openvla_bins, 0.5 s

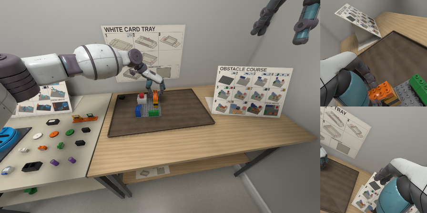R 310 -200 285, 0 75 66, 3 -66 75, 119, tips 21 -14 152, 30 130 154, 6 130 155. L -30 -84 713, 0 76 65, -100 6 -7, 26, tips 21 -33 153, 30 -79 155, 6 -80 154. Base. Head 2 41. Camera 505, 0 -75 -66

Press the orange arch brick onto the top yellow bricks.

128 128 128 128 128 128 255 128 128 128 128 128 128 128 128 128 127 129 128 128 128 128 24 128 128 128 128 128 128 128 128 128 128 128 128 128 128
